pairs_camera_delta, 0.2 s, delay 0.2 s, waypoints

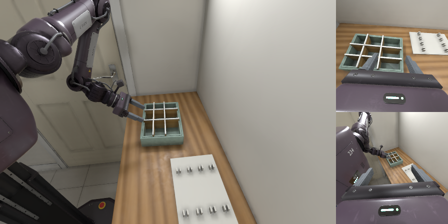R -235 77 103, 29 -28 92, 95 18 -24, 110. L -123 4 717, 81 41 41, 6 64 -76, 80. Base. Camera 635, -2 -76 -64

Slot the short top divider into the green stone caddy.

R: position x=+0 y=+0 z=+0 rotation rx=+0.0 ry=+0.1 rz=-0.1 | L: position x=-1 y=+2 z=+0 rotation rx=+0.4 ry=+0.4 rz=-0.3 grip=-1 | base forward=-1 left=+0 turn_left=+0.0
